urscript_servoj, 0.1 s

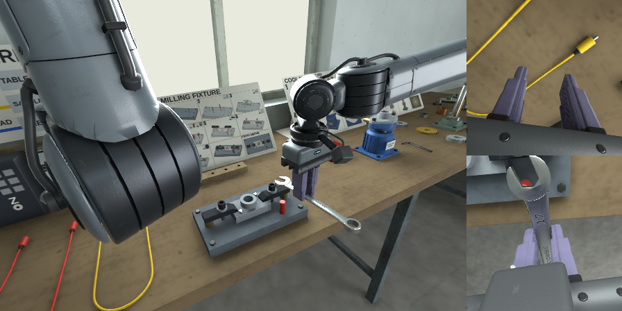R joints -14 38 -70 125 17 -85 51, 96 -99 111, 0 -1 -100, 10 -99 1, 18. L joints -16 -8 18 111 -35 -94 -125, 319 282 112, 0 0 -100, 63 -78 0, 40. Torso joints 639. Base. Camera -206 190 414, 82 -34 -46, -42 -91 -7
servoj([-0.2422, 0.6659, -1.2281, 2.1856, 0.3029, -1.4872, 0.8979]) # right
rq_move(206) # right
servoj([-0.2781, -0.1428, 0.3172, 1.9373, -0.6135, -1.6452, -2.1901]) # left
rq_move(147) # left
set_torso([0.639])
set_base([0.000, 0.000, 0.0000])

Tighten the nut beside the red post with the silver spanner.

servoj([-0.2783, 0.6446, -1.1863, 2.1408, 0.2988, -1.4430, 0.8660]) # right
rq_move(255) # right
servoj([-0.2790, -0.1430, 0.3179, 1.9378, -0.6138, -1.6451, -2.1906]) # left
